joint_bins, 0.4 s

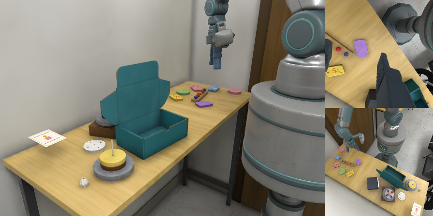R joints 14 24 121 0 44 -63, 428 -98 200, -15 4 -99, -74 65 14, 81. Torso joints 248. Camera -242 799 434, 70 -61 -37, -65 -76 1

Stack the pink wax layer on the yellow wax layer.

159 161 96 122 129 113 230 128
